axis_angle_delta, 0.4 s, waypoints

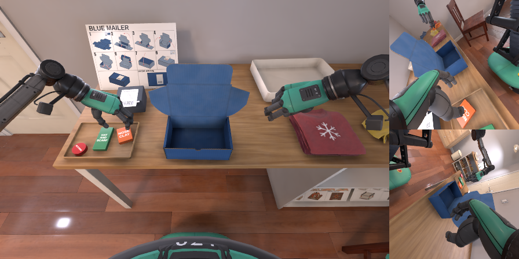R 456 -259 204, 40 6 -91, -14 99 0, 36, tips 15 21 124, 24 72 125, 6 72 125, -10 40 66, -21 39 60. L 472 269 135, 1 2 -100, -4 100 2, 58, tips 15 -11 124, 24 -84 125, 6 -84 125, -10 -40 67, -21 -39 59. Base. Head 0 49. Camera 102 0 585, 61 0 -79, 0 -100 0

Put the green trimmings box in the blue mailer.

right position: 0.0 0.0 0.0; gripper: 3.6; thumb: 0.1 0.0 -0.1; index: 0.0 0.0 0.0; middle: 0.0 0.0 0.0; ring: 0.0 0.0 0.0; little: 0.1 0.0 -0.1
left position: 1.2 10.5 -3.7; rotation: -0.11 0.01 -0.99 2.6; gripper: 6.7; thumb: 0.0 0.5 0.0; index: 0.0 -0.4 0.0; middle: 0.0 -0.4 0.0; ring: 0.0 0.0 0.0; little: 0.0 0.0 0.0
base: 0.0 0.0 0.0
head: -0.1 -0.1
